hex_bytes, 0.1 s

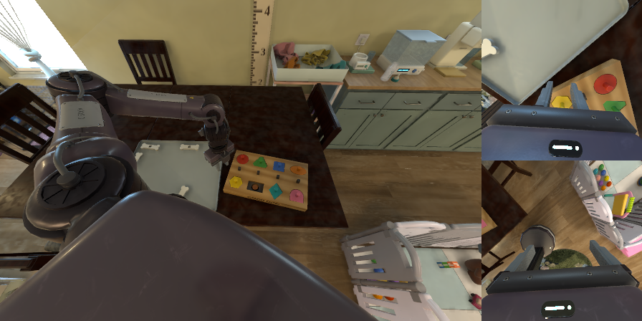R 549 370 4, 0 100 0, 82 0 -57, 110. L -82 583 380, 0 100 1, 74 -1 67, 34. Base. Head 35 55. Camera 670, 0 82 57, 100 0 0

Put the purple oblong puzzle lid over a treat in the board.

8008008008008008000008826E9801800800800AFC800800800800800
